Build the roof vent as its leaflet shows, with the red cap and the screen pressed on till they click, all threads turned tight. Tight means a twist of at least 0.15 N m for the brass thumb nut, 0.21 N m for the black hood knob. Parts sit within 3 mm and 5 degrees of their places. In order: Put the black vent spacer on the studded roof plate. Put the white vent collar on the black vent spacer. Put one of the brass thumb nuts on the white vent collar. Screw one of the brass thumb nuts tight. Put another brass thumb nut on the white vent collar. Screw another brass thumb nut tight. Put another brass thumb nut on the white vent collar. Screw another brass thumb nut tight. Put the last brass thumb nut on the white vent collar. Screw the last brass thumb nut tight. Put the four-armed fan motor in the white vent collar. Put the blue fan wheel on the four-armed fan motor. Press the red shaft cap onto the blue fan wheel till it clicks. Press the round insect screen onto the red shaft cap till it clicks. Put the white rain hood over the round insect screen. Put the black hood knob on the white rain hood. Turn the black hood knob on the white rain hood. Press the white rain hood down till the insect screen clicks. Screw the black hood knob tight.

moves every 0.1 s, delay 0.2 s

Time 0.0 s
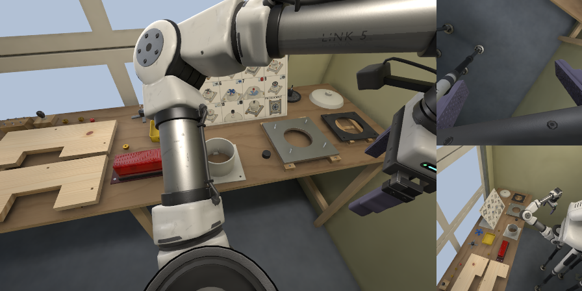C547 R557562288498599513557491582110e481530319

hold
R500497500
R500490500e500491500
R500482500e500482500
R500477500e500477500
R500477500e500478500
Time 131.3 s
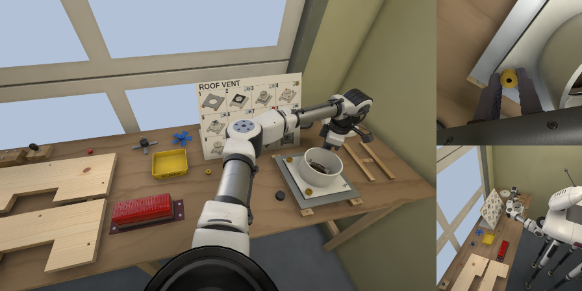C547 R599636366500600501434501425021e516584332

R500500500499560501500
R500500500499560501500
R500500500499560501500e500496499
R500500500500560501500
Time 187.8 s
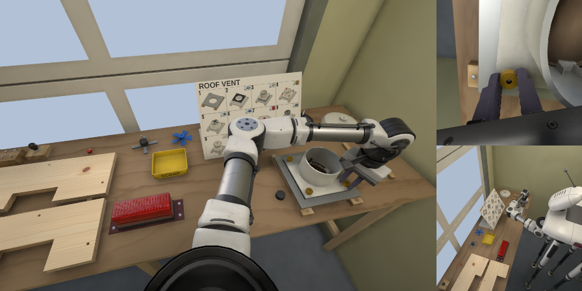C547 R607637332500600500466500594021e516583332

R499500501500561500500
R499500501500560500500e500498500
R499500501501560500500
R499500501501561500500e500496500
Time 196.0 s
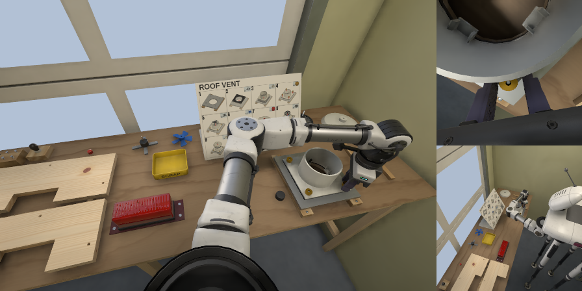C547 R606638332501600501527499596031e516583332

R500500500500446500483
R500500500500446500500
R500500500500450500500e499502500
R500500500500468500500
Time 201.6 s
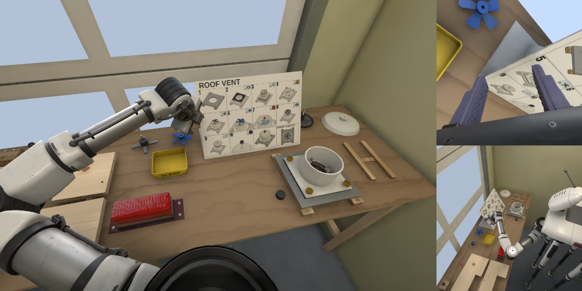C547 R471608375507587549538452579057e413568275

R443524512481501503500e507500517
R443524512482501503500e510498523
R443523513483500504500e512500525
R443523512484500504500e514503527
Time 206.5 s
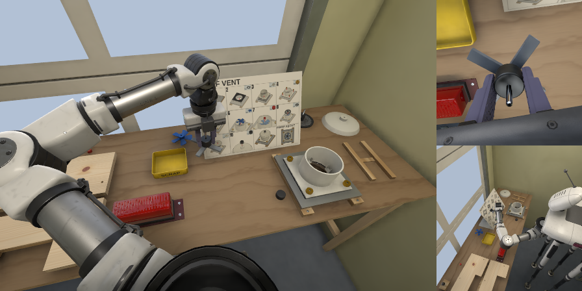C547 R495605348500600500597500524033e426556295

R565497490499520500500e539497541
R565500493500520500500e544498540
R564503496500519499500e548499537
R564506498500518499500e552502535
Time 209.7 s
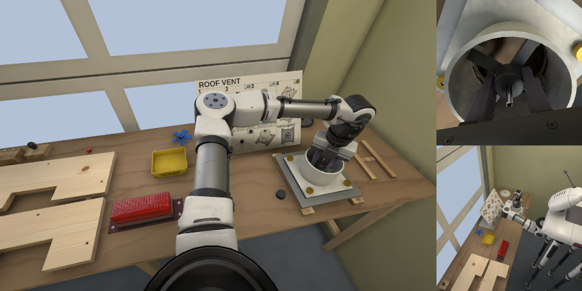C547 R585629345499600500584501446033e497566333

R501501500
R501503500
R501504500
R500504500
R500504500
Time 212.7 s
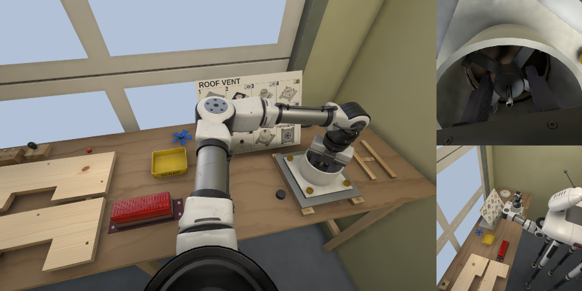C547 R586632344500600499584500446043e497569334

R496439503505494499500e495463494
R488440509511486497500e483460491
R477448514517479494500
R466460519520476492500
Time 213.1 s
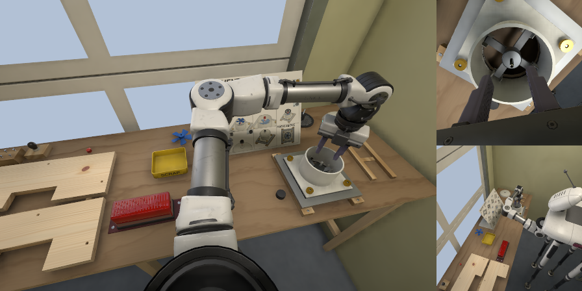C547 R583607346502600508589502455043e493554331

R459471523520476490500e450487488
R452479526519476487500e444501487
R448483527519476485500e440506483
R446485528519477484500e441506478
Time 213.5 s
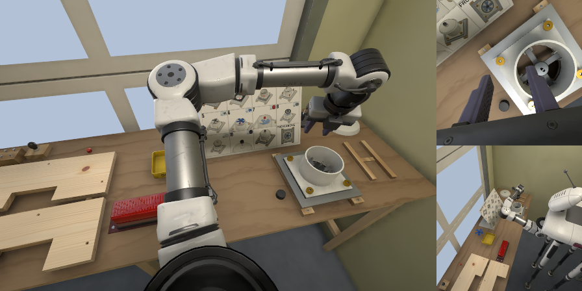C547 R567594355508592538599496489043e472548326

R446484527519479482500e441508473
R444484528518480481500e440515469
R442484528517482480500e442522465
R441484528515485481500
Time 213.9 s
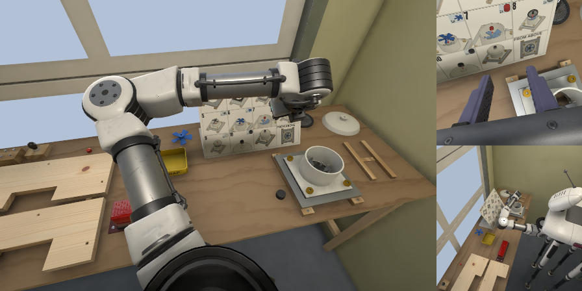C547 R543587367513575565594470516043e447552315

R441484527511487482500
R441485525502489486500
R440487524492490490500
R439489524486490492500e484502479
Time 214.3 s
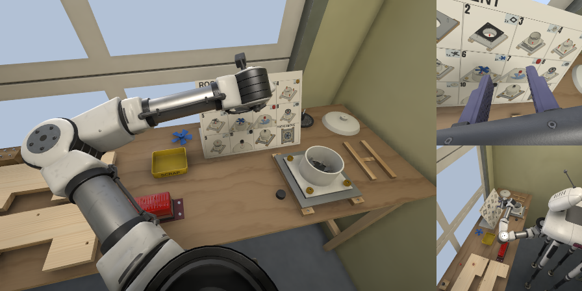C547 R518580378516560578578444527043e427564299

R440490523485490492500e490498485
R440490522484488492500e495494491
R439492522482486492500e500493498
R440500521480483492500e505491505
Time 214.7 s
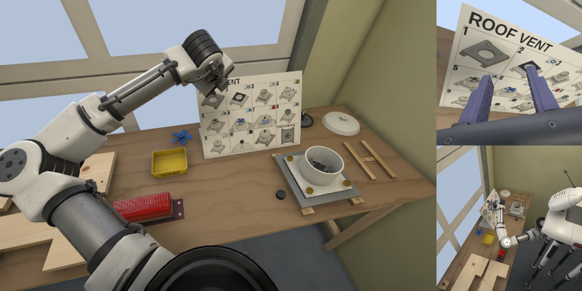C547 R492575388513574566565443551043e422564292

R442510519478481492500e509492511
R449524516477478493500e512496516
R457537512477477494500e513498517
R469550508478477496500e513501516
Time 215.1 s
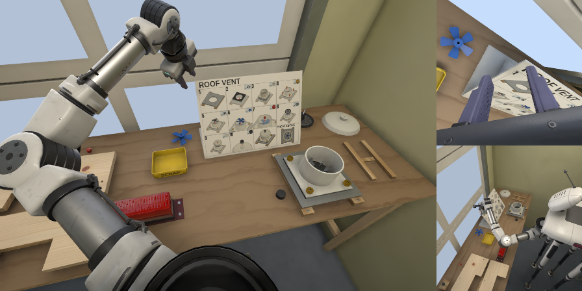C547 R468579395509590542540458581043e425561296

R479559504480477498500e513510518
R489565500483480500500e511519517
R495567498485483501500e510522514
R498566497487485502500
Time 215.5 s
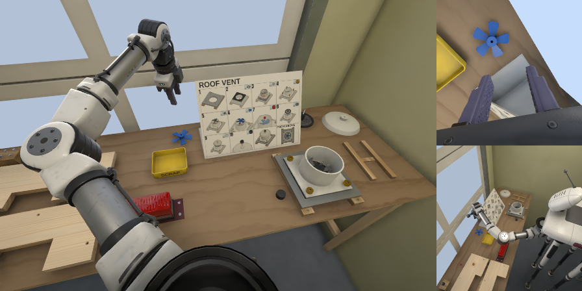C547 R458603397504599516509484598043e431565304

R500561497489487502500
R501548498493492501500
R500531499
R500515499
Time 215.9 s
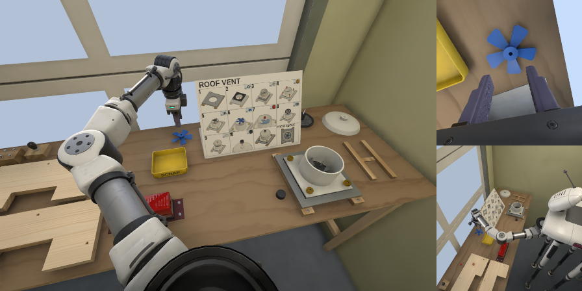C547 R457628396501600500491500600043e435576309

hold
hold
hold
R499514503e502504501
R497529505e504509503
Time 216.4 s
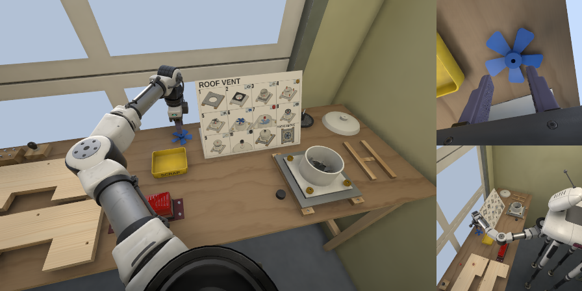C547 R457632396501600500491500600043e435578309

R498532504
R499525502
R500512501
R500504500
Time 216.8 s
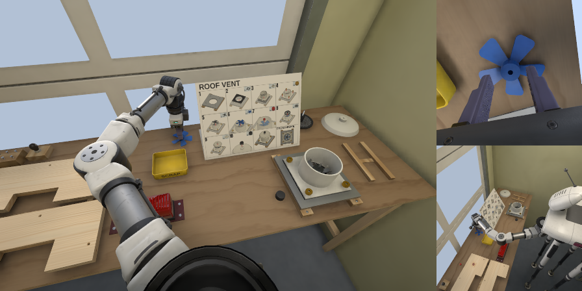C547 R457644397501600500491500600043e436584309

hold
R500500500500499501477
hold
R500500500500500500500
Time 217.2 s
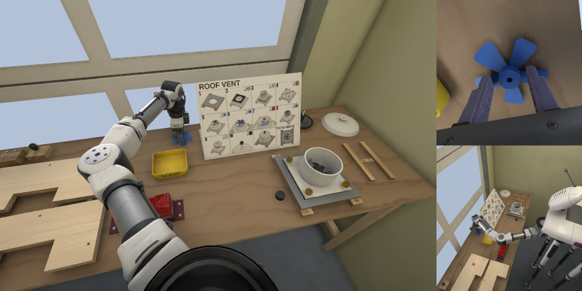C547 R457646398501600500491500600043e436585310

hold
hold
hold
hold
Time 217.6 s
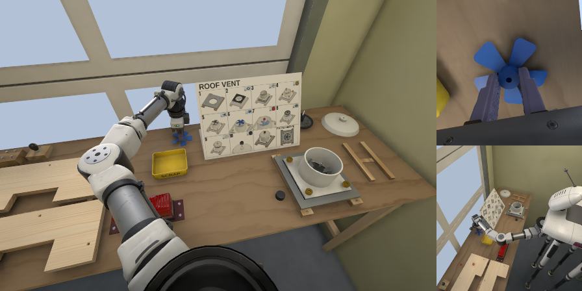C547 R457646398500600500491500600024e436585310

R500500500500500500493
R500500500500500500504
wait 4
R498482498503505501500
R496466496507512503500
R495459493512520506500
R497464490516527508500e472481470
R499469487517530511500
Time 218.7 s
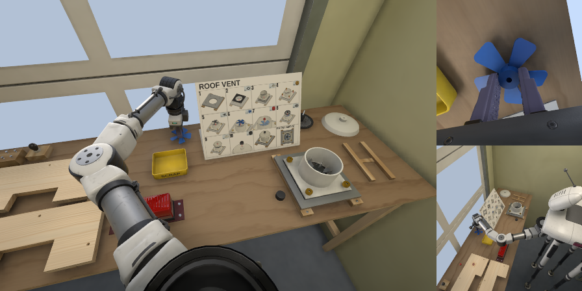C547 R456637396497600508503493600024e430580304

R500473484517529513500
R501477481516528515500
R502480478515528517500
R504482475515527520500e482486462
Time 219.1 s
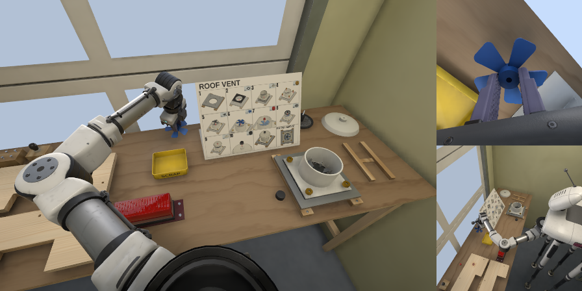C547 R455624391489593535546474585024e419574288

R505484471514526522500e483484459
R506484468514524523500e486483459
R506484466513522523500e489485460
R506485467511518522500
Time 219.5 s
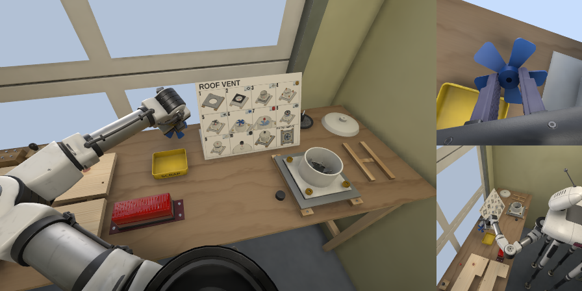C547 R457617379481578559582479554024e412568271

R505488472508514518500
R503493483504508510500
R501498494
hold
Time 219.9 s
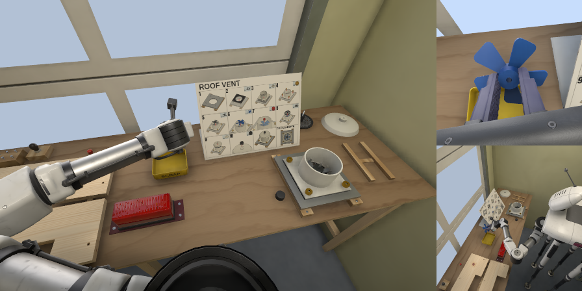C547 R459611367477562575595499530024e409563259

R500500501
hold
hold
B501502500
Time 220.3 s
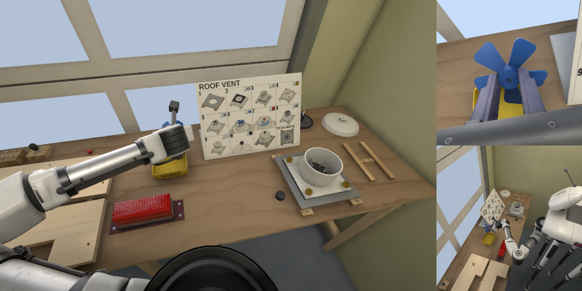C547 R459611366477562575596500529024e409563259

B503510500
B505520500
B507528500
B509532500
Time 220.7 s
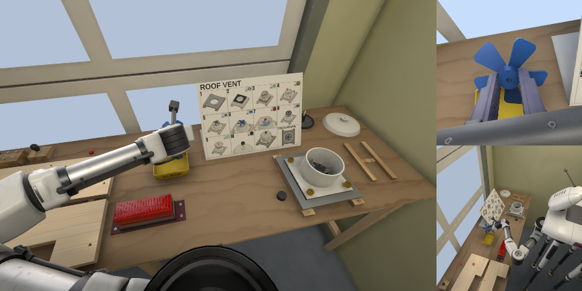C547 R459611366477562575596500530024e409563259

B509533500
B508529500
B505521500
B503511500
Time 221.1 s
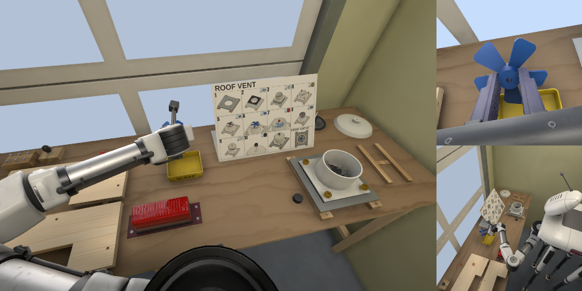C547 R459611366477562575596500529024e411563258

hold
hold
hold
hold
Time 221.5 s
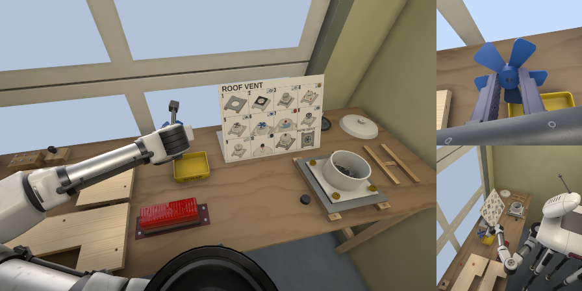C547 R459611366477562575596500529024e409563259

hold
R514499498498501500500
R529498495496501500500
R546497493493502501500
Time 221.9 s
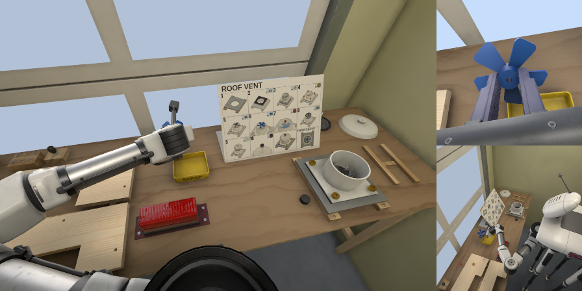C547 R461611366478563575596500529024e410563260

R558497491491503501500
R564497490490504501500
R565497489489504501500
R565496489488504501500
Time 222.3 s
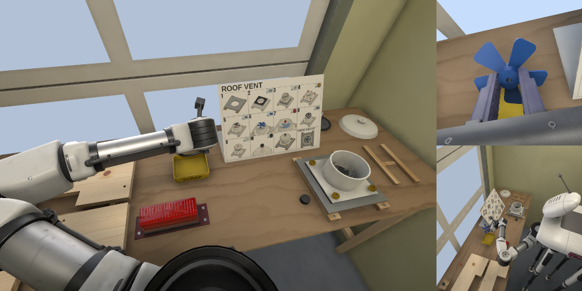C547 R484609362480571568597504525024e417557280

R566496489487504500500e543486555
R565496489487505500500
R565496489487505500500
R565496489487506499500
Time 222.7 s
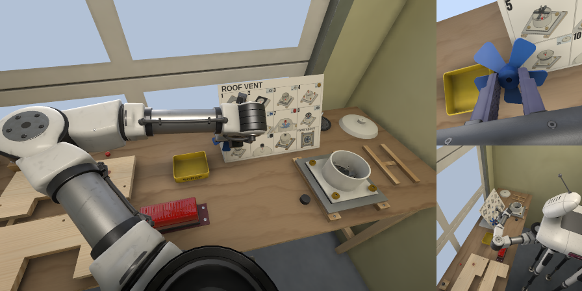C547 R512608358483582555598509518024e435551304

R566497489487506499500e553498538
R566497488487506499500e555498533
R565496488488506499500e556502529
R565496488488506498500e555505524
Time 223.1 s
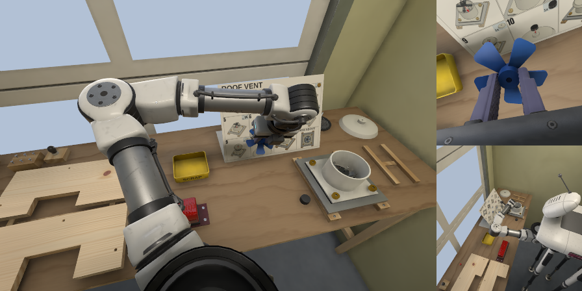C547 R540606353487591539599511508024e458550320

R565496489488506498500e557505520
R565495489488507498500e558506516
R566495488489507497500e559508512
R565495488489506497500e559508507
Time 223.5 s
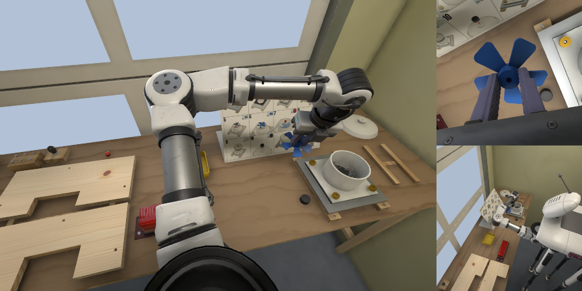C547 R567604348492597523600509496024e482552329

R565496489489505497500e560509503
R563502489490505497500e557510499
R559510490491506497500e553513496
R539521493493504497500
